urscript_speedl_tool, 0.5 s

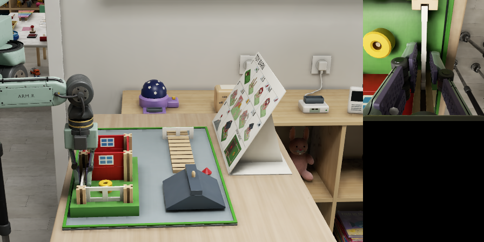R -250 745 1449, 0 100 0, -100 0 -10, 17. Base. Camera 815, 1 37 93, 100 -2 0

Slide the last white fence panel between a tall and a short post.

speedl(in_tool([0.000, 0.000, -0.093, 0.00, 0.00, 0.00]), a=5)
rq_move(219)
set_base([0.000, 0.000, 0.000])
